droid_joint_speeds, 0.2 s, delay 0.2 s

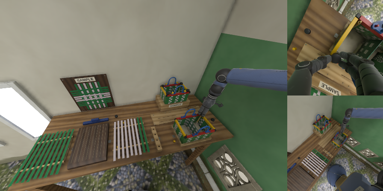R joints 108 62 -123 105 -72 2 -2, 695 -494 177, 0 -2 -100, -69 72 -1, 21, tips 0 -22 176, 15 22 178, -15 21 178. Torso joints 801. Base. Camera 141 -6 826, 76 3 -65, 4 -100 -1

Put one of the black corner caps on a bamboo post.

[-0.02, 0.00, 0.00, -0.01, 0.02, -0.01, -0.01, 0.96, 0.000, 0.000, 0.000, 0.000, 0.000, 0.000, 0.000, 0.000, 0.000, 0.000, 0.000, 0.000, 0.00]
